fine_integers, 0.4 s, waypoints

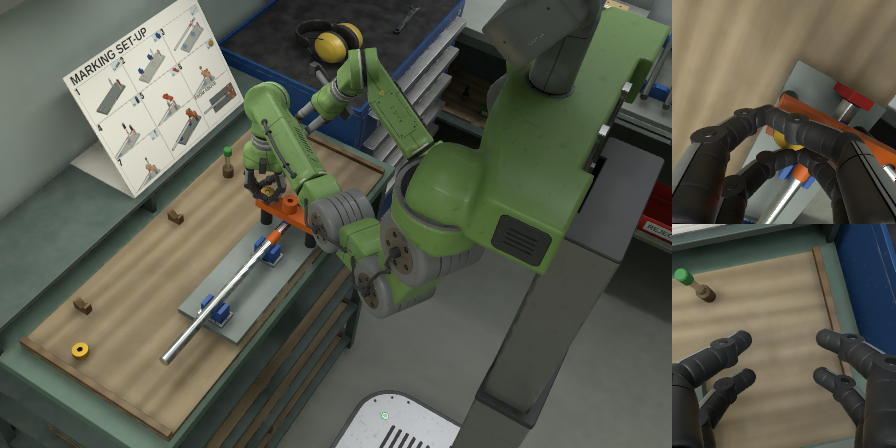R 554 -281 180, 48 -9 -87, -18 -98 0, 52, tips 19 -34 146, 18 35 147, -18 34 146, -18 -34 146. L 541 -67 129, 0 0 -100, -90 -44 0, 0, tips 20 -8 139, 18 -14 149, -18 5 142, -18 13 148. Base. Camera -74 878 1315, 28 -60 -75, -86 -51 10
55375,-28148,18022,29835,-2638,7785,5230,1882,-3376,14649,1842,3455,14680,-1842,3382,14640,-1842,-3402,14647,54099,-6692,12887,26687,-16567,3,0,1999,-785,13862,1842,-1350,14925,-1842,484,14194,-1842,1303,14808,0,0,0

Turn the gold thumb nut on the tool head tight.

55174,-28281,18105,29854,-2512,7834,5228,1883,-3364,14649,1842,3460,14687,-1842,3400,14622,-1842,-3409,14641,53920,-6810,13009,26578,-16599,-93,0,1803,-839,13834,1842,2217,12997,-1842,1964,13297,-1842,-1947,13026,-17,-7,-5
